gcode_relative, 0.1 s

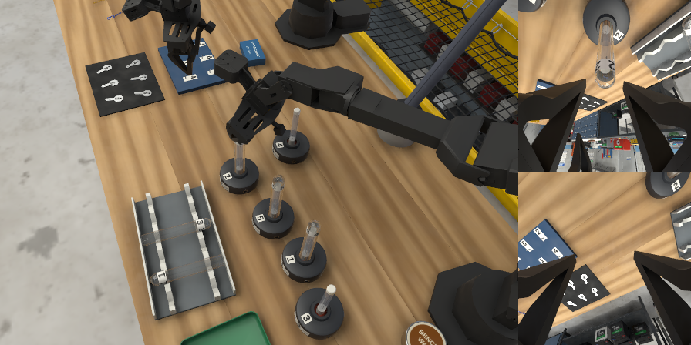R 485 -157 204, -3 1 -100, 39 92 0, 66. L 430 31 170, 33 -37 -87, 76 65 1, 42. Camera 575 558 782, -20 -55 -81, -96 29 4

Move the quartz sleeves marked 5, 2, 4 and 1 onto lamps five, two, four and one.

T2 G91 G1 X-0.4 Y4.3 Z11.2 A0.0 B0.0 C0.2 S42.1
